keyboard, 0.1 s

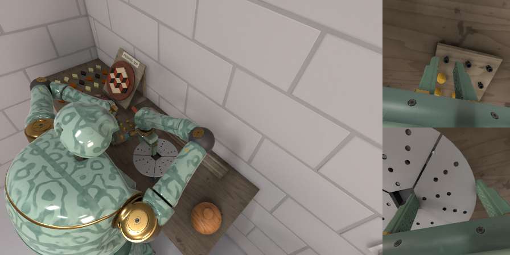R -124 873 622, 0 100 0, -72 0 69, 87. L -321 937 720, 0 100 0, -64 0 77, 24. Base. Camera 992, 8 75 66, 99 -10 0

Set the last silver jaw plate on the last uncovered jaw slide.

R> d1 f2 x10
